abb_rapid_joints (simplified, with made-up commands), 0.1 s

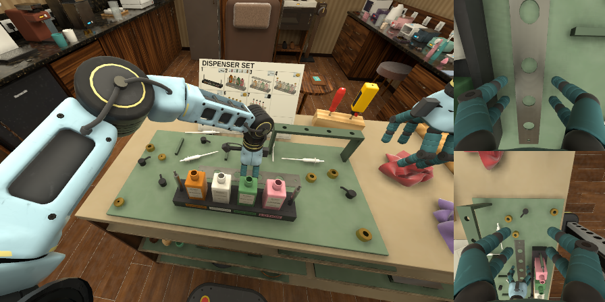R joints 142 66 -128 101 -69 97 30, 442 -348 257, 0 0 -100, -100 -1 0, 55, tips 19 -36 131, 19 35 131, -19 35 131, -19 -35 131. L joints 108 -2 -129 74 -57 60 61, 494 -20 42, 0 0 -100, 100 1 0, 67, tips 19 42 131, 19 -41 131, -19 -41 131, -19 41 131. Torso joints 697. Base. Camera 132 8 545, 66 9 -74, 13 -99 0
T_ROB_R: MoveAbsJ [142.3,65.5,-127.7,101.3,-68.6,97.0,29.8], v10, fine, tool0;
T_ROB_R: g_MoveTo 55.2;
T_ROB_R: Set_thumb [18.6,-35.9,130.5];
T_ROB_R: Set_index [18.6,35.5,130.8];
T_ROB_R: Set_middle [-18.6,35.5,130.8];
T_ROB_R: Set_ring [-18.6,-35.4,130.8];
T_ROB_L: MoveAbsJ [108.0,-2.1,-129.4,73.5,-57.5,60.1,60.7], v10, fine, tool0;
T_ROB_L: g_MoveTo 66.5;
T_ROB_L: Set_thumb [18.6,41.6,131.0];
T_ROB_L: Set_index [18.6,-41.1,131.2];
T_ROB_L: Set_middle [-18.6,-41.2,130.7];
T_ROB_L: Set_ring [-18.6,41.3,131.2];
Set_torso [697.1];
Set_base [0.0,0.0,0.0];

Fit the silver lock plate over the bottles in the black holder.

T_ROB_R: MoveAbsJ [142.4,65.6,-127.7,101.4,-68.6,97.1,29.8], v10, fine, tool0;
T_ROB_R: g_MoveTo 55.6;
T_ROB_R: Set_thumb [18.6,-36.1,130.5];
T_ROB_R: Set_index [18.6,35.1,130.9];
T_ROB_R: Set_middle [-18.6,35.3,130.9];
T_ROB_R: Set_ring [-18.6,-35.7,130.8];
T_ROB_L: MoveAbsJ [106.6,-2.1,-130.1,73.6,-58.3,58.3,61.1], v100, fine, tool0;
T_ROB_L: g_MoveTo 67.0;
T_ROB_L: Set_thumb [18.6,41.2,131.0];
T_ROB_L: Set_index [18.6,-41.5,131.2];
T_ROB_L: Set_middle [-18.6,-41.6,130.7];
T_ROB_L: Set_ring [-18.6,41.7,131.2];
